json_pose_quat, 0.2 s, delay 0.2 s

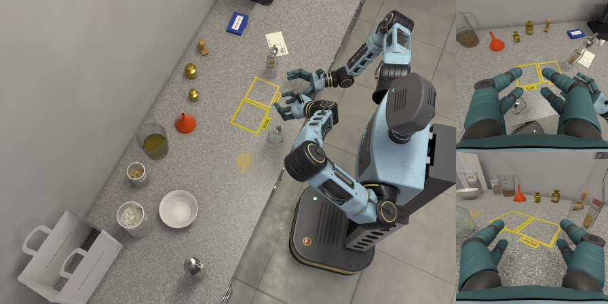R 395 -347 984, 93 35 -14, 35 -94 0, 85, tips 19 -50 131, 19 51 131, -19 51 131, -19 -51 131. L 414 -156 1174, 70 -35 -62, -41 -91 5, 29, tips 19 23 131, 19 -23 131, -19 -23 131, -19 23 132. Camera 391 652 2669, 11 -36 -93, -97 -25 -2
{"right": {"position": [0.395, -0.347, 0.984], "rotation": [0.117, -0.742, -0.134, -0.647], "gripper": 0.085, "thumb": [0.019, -0.050, 0.131], "index": [0.019, 0.051, 0.131], "middle": [-0.019, 0.051, 0.131], "ring": [-0.019, -0.051, 0.131]}, "left": {"position": [0.414, -0.156, 1.174], "rotation": [0.112, 0.882, -0.179, 0.420], "gripper": 0.029, "thumb": [0.019, 0.023, 0.131], "index": [0.019, -0.023, 0.131], "middle": [-0.019, -0.023, 0.131], "ring": [-0.019, 0.023, 0.132]}}

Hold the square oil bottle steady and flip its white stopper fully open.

{"right": {"position": [0.369, -0.228, 0.972], "rotation": [0.121, -0.754, -0.144, -0.629], "thumb": [0.019, -0.051, 0.131]}, "left": {"position": [0.412, -0.112, 1.150], "rotation": [0.045, 0.921, -0.091, 0.376], "thumb": [0.019, 0.022, 0.132], "index": [0.019, -0.022, 0.131], "middle": [-0.019, -0.022, 0.131], "ring": [-0.019, 0.022, 0.131]}}
